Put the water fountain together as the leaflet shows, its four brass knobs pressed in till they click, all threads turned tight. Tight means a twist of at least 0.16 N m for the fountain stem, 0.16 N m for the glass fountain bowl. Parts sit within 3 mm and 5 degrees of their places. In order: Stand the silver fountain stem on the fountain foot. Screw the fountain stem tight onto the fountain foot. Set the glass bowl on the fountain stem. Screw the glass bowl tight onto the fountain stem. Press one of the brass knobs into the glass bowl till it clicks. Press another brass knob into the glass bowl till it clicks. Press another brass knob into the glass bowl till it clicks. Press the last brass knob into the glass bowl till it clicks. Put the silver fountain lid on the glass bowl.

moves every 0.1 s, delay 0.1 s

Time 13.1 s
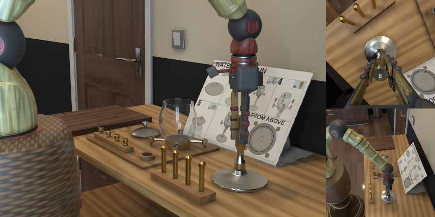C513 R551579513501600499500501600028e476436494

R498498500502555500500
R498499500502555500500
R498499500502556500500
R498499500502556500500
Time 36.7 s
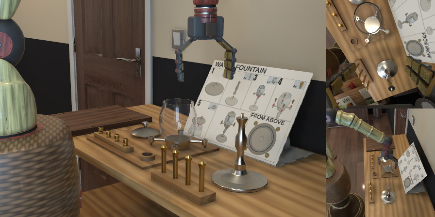C513 R529550551501600499596499530132e453423503

R474507542501482500500
R474512541501482500500
R476519537501482500500
R480525531501484501500
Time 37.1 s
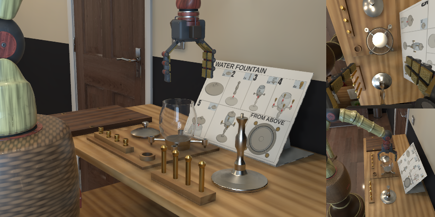C513 R517554571501600499583500556132e451426514

R488525518501490501500
R495521506501496500500
R499512499
Re508502507
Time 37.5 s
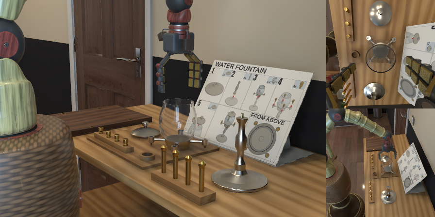C513 R513563578500600499575500566132e453429519

hold
hold
R499509500
R499521500
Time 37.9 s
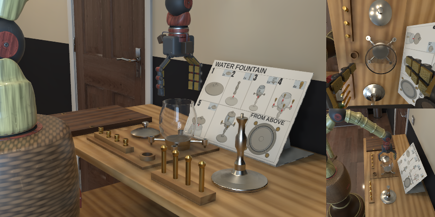C513 R513565578500600500575500566132e454430520

R499531499
R500532499500500500500
R499533498
R499531498500500500481
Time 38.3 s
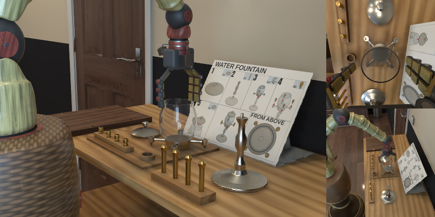C513 R513576578500600500575500566132e457434523

R499525499
R499518499
R499509499
hold
